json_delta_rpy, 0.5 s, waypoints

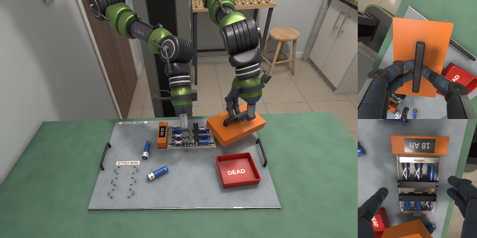R 443 89 78, 0 -1 -100, -99 -13 0, 104, tips 0 -61 146, 12 60 147, -12 60 147. L 443 261 116, -11 -7 -99, 87 48 -13, 9, tips 0 14 146, 12 -12 146, -12 -12 146. Base. Camera 923 120 574, -71 -6 -70, -3 100 -6

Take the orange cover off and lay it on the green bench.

{"right": {"position": {"x": -0.2, "y": 0.1, "z": -0.1}, "rotation": {"roll": 0.1, "pitch": 0.0, "yaw": 0.0}, "grip": 0.83, "thumb": {"thumb_x": 0.0, "thumb_y": -0.8, "thumb_z": -0.3}, "index": {"index_x": 0.0, "index_y": 0.4, "index_z": -0.1}, "middle": {"middle_x": 0.0, "middle_y": 0.4, "middle_z": -0.1}}, "left": {"position": {"x": -2.5, "y": 156.4, "z": -19.8}, "rotation": {"roll": -0.1, "pitch": 0.8, "yaw": 31.8}, "grip": 0.00, "thumb": {"thumb_x": 0.0, "thumb_y": -16.1, "thumb_z": -6.5}, "index": {"index_x": 0.0, "index_y": 12.5, "index_z": -5.5}, "middle": {"middle_x": 0.0, "middle_y": 12.4, "middle_z": -5.5}}, "base": {"forward": -0.1, "left": -0.1, "turn_left": 0.0}}
